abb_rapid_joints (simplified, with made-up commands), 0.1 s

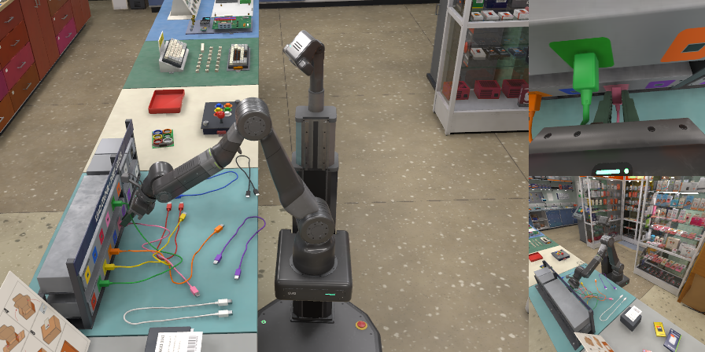R joints 80 32 88 -11 21 14, 95 -627 63, 5 -64 -77, -100 -8 0, 15. Torso joints 315. Base. Camera 1596 -12 1228, -83 -8 -54, -8 100 -3
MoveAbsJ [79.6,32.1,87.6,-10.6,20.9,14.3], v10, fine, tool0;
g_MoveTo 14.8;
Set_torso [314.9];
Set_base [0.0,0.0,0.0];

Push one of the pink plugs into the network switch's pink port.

MoveAbsJ [79.6,32.3,86.6,-9.4,22.1,13.3], v50, fine, tool0;
g_MoveTo 27.8;
Set_base [0.0,0.1,0.0];
